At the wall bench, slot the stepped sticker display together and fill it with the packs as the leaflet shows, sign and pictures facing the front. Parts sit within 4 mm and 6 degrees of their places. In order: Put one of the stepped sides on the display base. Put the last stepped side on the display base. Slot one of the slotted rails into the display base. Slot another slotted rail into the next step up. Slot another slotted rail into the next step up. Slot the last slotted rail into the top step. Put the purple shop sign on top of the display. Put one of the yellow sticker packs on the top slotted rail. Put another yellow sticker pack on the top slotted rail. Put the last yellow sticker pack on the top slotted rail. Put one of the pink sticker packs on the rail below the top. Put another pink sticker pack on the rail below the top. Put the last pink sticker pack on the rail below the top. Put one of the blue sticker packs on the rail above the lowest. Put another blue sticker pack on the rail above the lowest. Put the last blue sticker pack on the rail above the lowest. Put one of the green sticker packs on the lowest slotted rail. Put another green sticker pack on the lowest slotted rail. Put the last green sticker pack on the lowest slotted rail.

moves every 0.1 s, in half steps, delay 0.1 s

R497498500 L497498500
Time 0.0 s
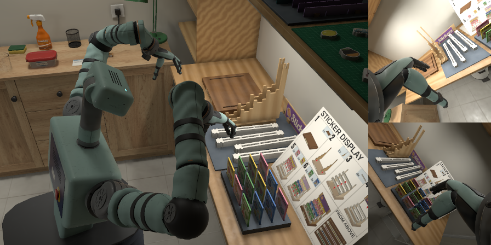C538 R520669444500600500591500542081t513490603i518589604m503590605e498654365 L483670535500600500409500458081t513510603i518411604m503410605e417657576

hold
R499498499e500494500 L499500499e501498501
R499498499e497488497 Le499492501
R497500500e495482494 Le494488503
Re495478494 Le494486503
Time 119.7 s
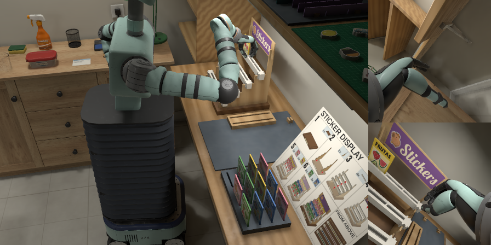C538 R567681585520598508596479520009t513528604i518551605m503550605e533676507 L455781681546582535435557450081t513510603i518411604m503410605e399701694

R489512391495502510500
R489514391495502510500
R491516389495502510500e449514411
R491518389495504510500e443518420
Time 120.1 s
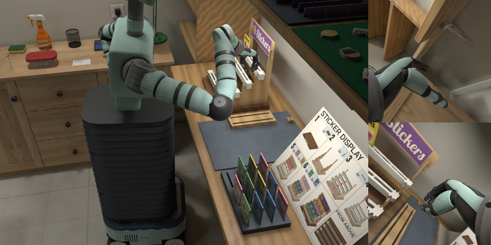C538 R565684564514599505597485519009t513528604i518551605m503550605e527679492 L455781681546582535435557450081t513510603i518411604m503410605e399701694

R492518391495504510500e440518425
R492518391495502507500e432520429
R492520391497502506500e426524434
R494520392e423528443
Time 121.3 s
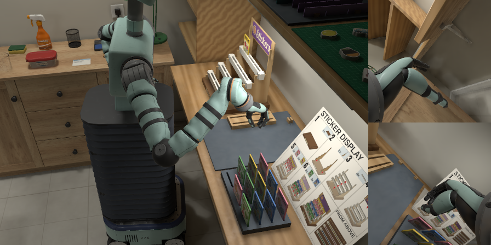C538 R562701490507600502598493518009t513528604i518551605m503550605e480701461 L455781680546582535435557450081t513510603i518411604m503410605e399701694

R498528394e474526505
R501530394e483520505
R500532397e490518507
R498538409
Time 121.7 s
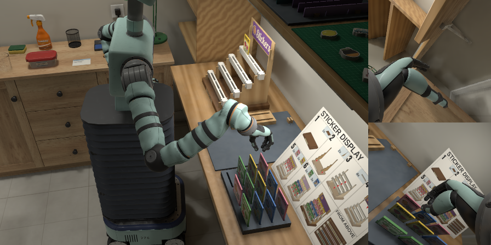C538 R562706470507600502598493518009t513528604i518551605m503550605e477705462 L455781680546582535435557450081t513510603i518411604m503410605e399701694

R499544428
R500542459
R501534486
R500516497
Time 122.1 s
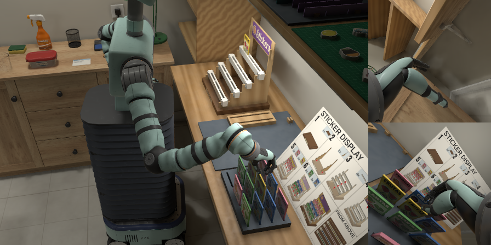C538 R562716454507600502598493518009t513528604i518551605m503550605e476710464 L455781680546582535435557450081t513510603i518411604m503410605e399701694

R499504501
hold
hold
hold
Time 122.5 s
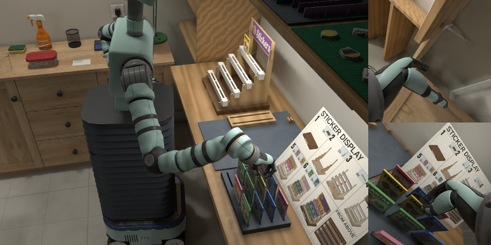C538 R562718454507600501598493518009t513528604i518551605m503550605e475710464 L455781680546582535435557450081t513510603i518411604m503410605e399701694

hold
hold
R500496503
R501496504
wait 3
R499510501t500497500i500502500m500503500
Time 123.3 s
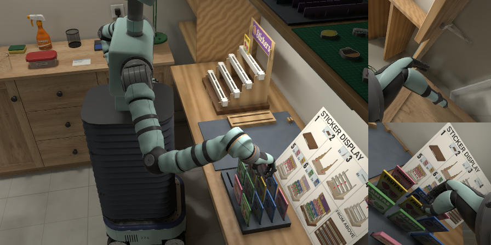C538 R562718454507600501598493518009t513528604i518551605m503550605e476710464 L455781680546582535435557450081t513510603i518411604m503410605e399701694

R501522501
R501528501e499522514
R499528501e499522514
R499516501
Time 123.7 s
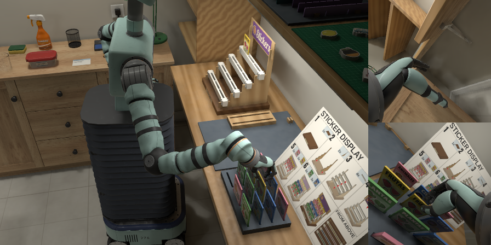C538 R562723454507600502598493518014t513526604i518553605m503553605e475713466 L455781680546582535435557450081t513510603i518411604m503410605e399701694

hold
hold
hold
R500496500t499502501i500498500m500498500
hold
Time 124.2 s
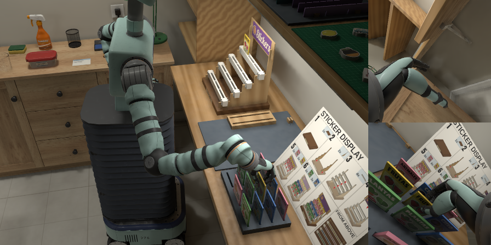C538 R562725454507600501598493518015t513526604i518553605m503553606e475715467 L455781680546582535435557450081t513510603i518411604m503410605e399701694

Rt500503500i500498500m500498500
Rt501505500i500498500m500498500
Rt501505499i500498500m500498500
Rt501505499i500498500m500498500
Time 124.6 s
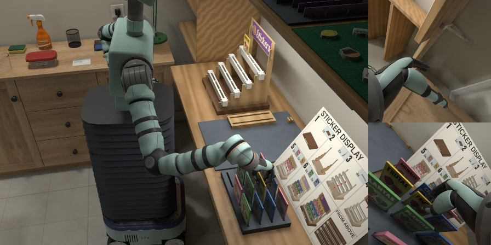C538 R562725454507600501598493518008t513530605i518550605m503550606e475715467 L455781680546582535435557450081t513510603i518411604m503410605e399701694

Rt501504499i500498500m500498500
Ri500498500m500497500
Ri500498500
Rt500503500i500498500m500497500
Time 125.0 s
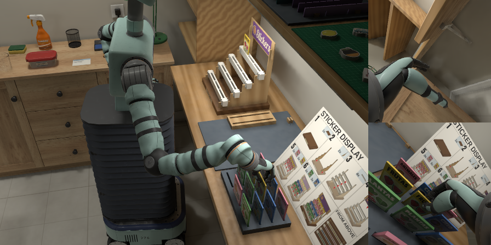C538 R562725454507600501598493518003t513533604i518548605m503548606e475715467 L455781680546582535435557450081t513510603i518411604m503410605e399701694

Ri500498500m501496499
Rt499504500i500498500
R499496501t499505499i500498500m501495498
R499484501t499505498i500497499
R500468500t498502499i500496499m500496498
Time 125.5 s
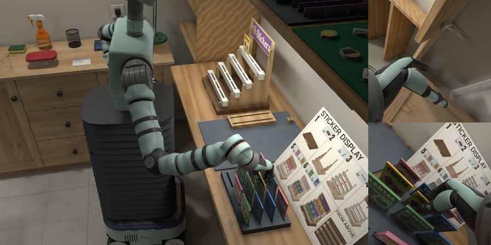C538 R562724454507600501598493518001t513533605i518547606m504546606e475714467 L455781680546582535435557450081t513510603i518411604m503410605e399701694

R500446500t498500499
R499428501
R500422503e512456478
R500420506t500507498i499502500m499501500e515456481
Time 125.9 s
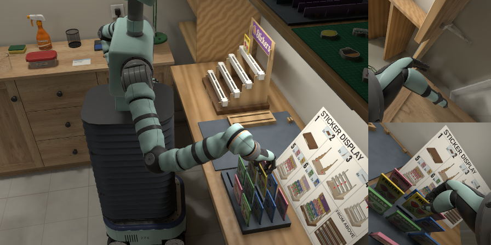C538 R562712454507600501598493518001t512531605i518545606m504545605e476708463 L455781680546582535435557450081t513510603i518411604m503410605e399701694

R499420520t501509497m499502500
R497422541t501509497i499502500m499503500
R494436568501500499500t501509497m500501500
R494452592t500507498i501496499m500498499e503474492
